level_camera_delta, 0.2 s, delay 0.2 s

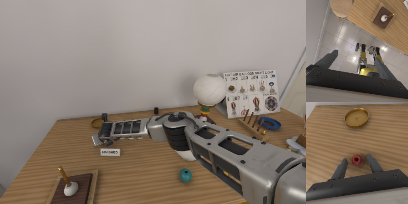R -248 495 504, -38 75 54, 82 0 58, 59. L -340 159 13, 0 100 0, 90 0 44, 110. Base. Camera 517, 0 48 88, 100 0 0

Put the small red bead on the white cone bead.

R499505501500500500500 L500500500 B500500500
